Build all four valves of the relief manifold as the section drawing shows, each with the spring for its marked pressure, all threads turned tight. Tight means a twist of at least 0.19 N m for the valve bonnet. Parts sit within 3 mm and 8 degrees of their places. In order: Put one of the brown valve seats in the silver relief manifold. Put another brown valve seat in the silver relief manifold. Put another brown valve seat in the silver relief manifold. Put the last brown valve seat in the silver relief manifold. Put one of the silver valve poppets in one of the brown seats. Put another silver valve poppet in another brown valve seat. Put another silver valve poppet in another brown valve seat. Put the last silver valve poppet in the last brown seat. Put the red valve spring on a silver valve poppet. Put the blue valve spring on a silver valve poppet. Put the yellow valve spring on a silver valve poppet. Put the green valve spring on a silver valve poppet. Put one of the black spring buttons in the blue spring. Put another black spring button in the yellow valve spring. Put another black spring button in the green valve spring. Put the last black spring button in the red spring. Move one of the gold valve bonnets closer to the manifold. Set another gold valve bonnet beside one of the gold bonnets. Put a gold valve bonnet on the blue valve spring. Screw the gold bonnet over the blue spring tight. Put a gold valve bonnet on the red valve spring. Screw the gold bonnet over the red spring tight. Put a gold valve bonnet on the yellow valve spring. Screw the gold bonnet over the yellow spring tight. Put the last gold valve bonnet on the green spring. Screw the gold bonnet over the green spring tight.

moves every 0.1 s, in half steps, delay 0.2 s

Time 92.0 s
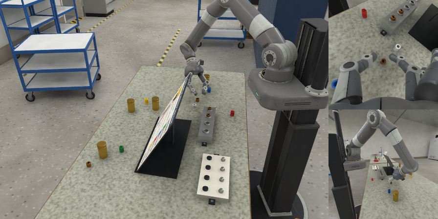C533 R545699613519569430410484459032t500471676i530624657m500527678r470622659e580575628

R509476501534498509500
R505474499534498509500
R499476495536498510500
R493480491536498510500
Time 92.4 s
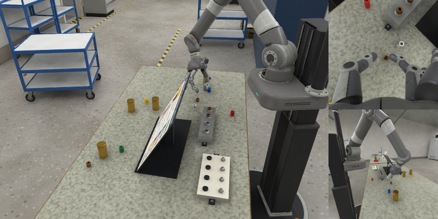C533 R547694614514586451411489455032t500471676i530624657m500527678r470622659e585557615

R488486488534498509500
R484496488534500509500
R484504488533500510500
R488510488532500509500
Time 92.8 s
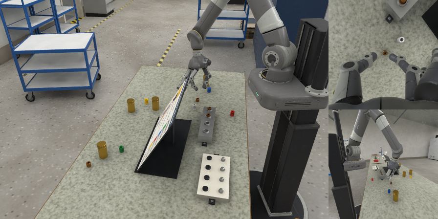C533 R545691612508597476412495452032t500471676i530624657m500527678r470622659e589545600

R493512491525500508500
R498510496518500506500
R500506500510500503500
hold
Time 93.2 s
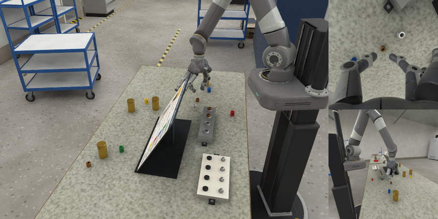C533 R542693611501600497412499452032t500471676i530624657m500527678r470622659e588540588

hold
R500510500
R500522500
R500530500
